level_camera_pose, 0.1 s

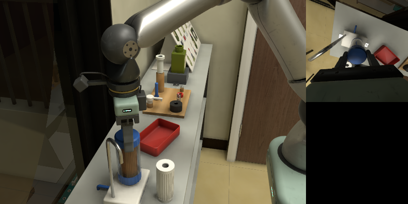R -64 409 553, 0 100 0, -18 0 98, 57. Camera 559, -1 49 87, 100 1 0
R484602388500600500482500598057

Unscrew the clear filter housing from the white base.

R484601388500600500456500590047
